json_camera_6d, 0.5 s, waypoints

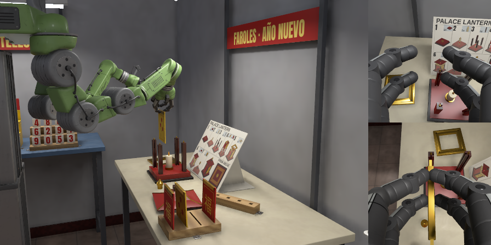R -111 -69 1642, -22 59 77, 95 -6 32, 0, tips 18 -6 146, 18 7 145, -18 12 146, -18 -9 147. L -173 -159 1828, 82 43 38, 35 15 -93, 29, tips 18 22 147, 18 -22 147, -18 -23 147, -18 23 146. Base. Camera 576, -2 -99 -17
{"right": {"position": [-0.111, -0.069, 1.642], "rotation": [-0.237, -0.801, 0.549, 0.947, -0.064, 0.315], "gripper": 0.000, "thumb": [0.018, -0.006, 0.146], "index": [0.018, 0.007, 0.145], "middle": [-0.018, 0.012, 0.146], "ring": [-0.018, -0.009, 0.147]}, "left": {"position": [-0.173, -0.159, 1.828], "rotation": [0.456, -0.889, 0.030, 0.349, 0.148, -0.925], "gripper": 0.029, "thumb": [0.018, 0.022, 0.147], "index": [0.018, -0.022, 0.147], "middle": [-0.018, -0.023, 0.147], "ring": [-0.018, 0.023, 0.146]}, "base": [0.000, 0.000, 0.000]}

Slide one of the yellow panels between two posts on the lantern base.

{"right": {"position": [-0.142, -0.089, 1.735], "rotation": [-0.217, -0.806, 0.551, 0.944, -0.030, 0.327], "gripper": 0.000, "thumb": [0.018, -0.005, 0.145], "index": [0.018, 0.005, 0.144], "middle": [-0.018, 0.007, 0.144], "ring": [-0.018, -0.003, 0.144]}, "left": {"position": [-0.172, -0.160, 1.827], "rotation": [0.456, -0.889, 0.029, 0.348, 0.149, -0.926], "gripper": 0.029, "thumb": [0.018, 0.023, 0.146], "index": [0.018, -0.022, 0.146], "middle": [-0.018, -0.023, 0.146], "ring": [-0.018, 0.023, 0.146]}, "base": [0.000, 0.000, 0.000]}
